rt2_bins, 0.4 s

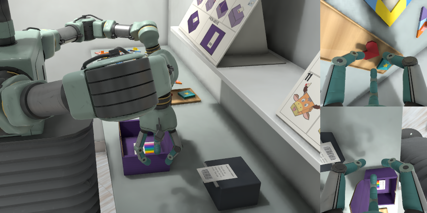R 386 -220 879, 0 0 -100, -76 65 0, 44, tips 0 -30 147, 26 15 147, -26 15 147. L 547 380 822, 29 0 -96, 37 92 11, 49, tips 0 33 146, 28 -16 146, -28 -16 147. Base. Camera 225 -938 1386, 20 87 -44, 97 -22 1

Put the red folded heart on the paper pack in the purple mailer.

0 128 128 128 128 128 128 176 128 128 128 128 128 128 128 128 128 130 128 122 129 130 128 168 128 128 129 130 127 129 125 126 129 128 128 128
